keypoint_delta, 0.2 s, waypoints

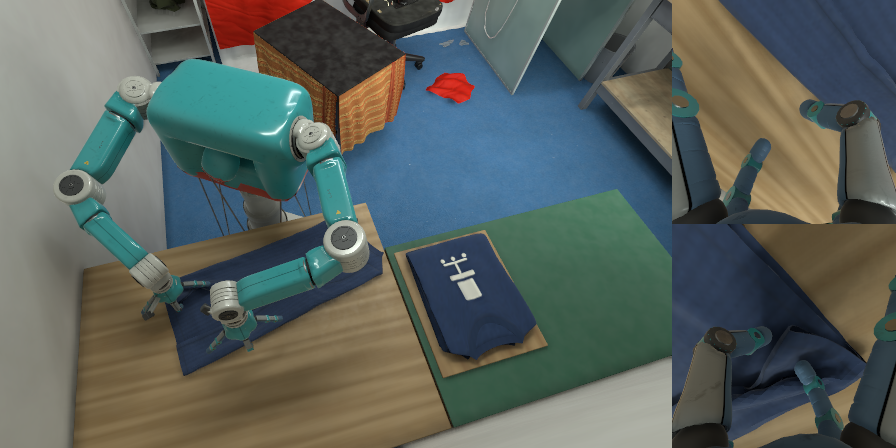R -477 1105 381, -2 100 0, -46 -1 89, 33, tips 0 -23 123, 96 0 108, 0 23 123, -96 0 109. L -236 1015 248, 1 99 -11, -44 11 89, 40, tips 0 27 123, 97 0 108, 0 -27 123, -96 0 109. Base. Camera 1132, 0 86 50, 100 0 0

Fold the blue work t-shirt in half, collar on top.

R500502500502501495498501503t500500500i500500500m500500500r500500500 L500500500t500500500i500500500m500499500r501500500 B500500500
